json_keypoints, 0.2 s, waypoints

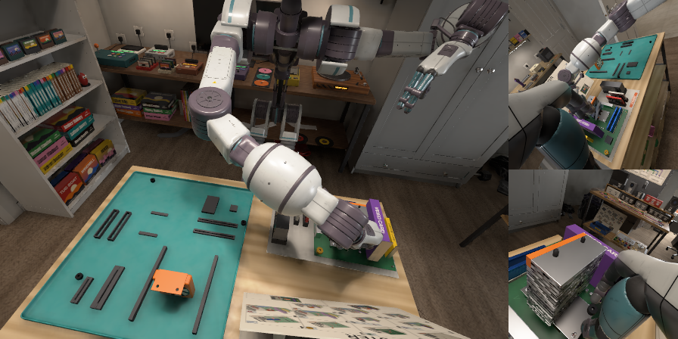R 678 284 60, -19 -3 -98, -28 96 2, 16, tips 21 32 154, 23 83 155, 9 54 93. L 331 429 385, 0 0 -100, -77 64 0, 119, tips 21 12 152, 34 -127 155, 9 -129 155. Base. Camera 1107 16 694, -74 -7 -67, -15 99 7
{"right": {"points": [700.6, 288.3, 177.9, 683.3, 267.1, 59.7, 673.4, 301.5, 60.4], "thumb": [21.4, 32.5, 153.7], "index": [22.7, 83.1, 154.9], "middle": [8.8, 54.4, 92.5]}, "left": {"points": [330.4, 429.6, 505.0, 277.5, 473.9, 384.8, 384.0, 384.7, 385.3], "thumb": [21.0, 12.1, 152.4], "index": [33.8, -126.7, 154.7], "middle": [8.6, -128.5, 154.6]}, "base": [0.0, 0.0, 0.000]}

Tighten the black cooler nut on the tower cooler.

{"right": {"points": [701.1, 288.0, 177.2, 684.1, 265.7, 59.0, 674.0, 301.1, 59.6], "thumb": [21.0, 32.9, 153.6], "index": [22.4, 83.0, 154.8], "middle": [8.8, 54.4, 92.7]}, "left": {"points": [330.0, 429.3, 505.2, 277.2, 473.4, 384.9, 383.6, 384.0, 385.6], "thumb": [22.0, 12.5, 152.8], "index": [33.9, -128.3, 154.8], "middle": [8.6, -129.1, 154.6]}, "base": [-0.3, 0.1, 0.001]}
